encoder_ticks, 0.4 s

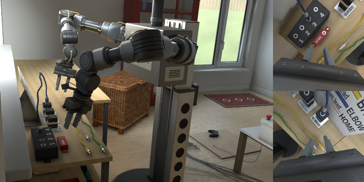R joints 107 47 -118 131 -60 -16 115, 462 -261 118, 28 14 -95, 80 -59 15, 35. L joints 103 34 -117 105 -52 -3 89, 568 197 109, 23 -22 -95, -93 -35 -15, 35. Torso joints 658. Base. Camera 950 1274 601, -51 -81 -29, -85 52 7
3264,2578,701,3540,1369,1861,3354,35,3219,2437,718,3246,1460,2011,3064,35,658,0,0,2048

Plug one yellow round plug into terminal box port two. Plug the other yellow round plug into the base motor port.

3299,2378,625,3452,1207,2027,3319,35,3272,2263,639,3219,1245,2068,3040,35,659,0,0,2048
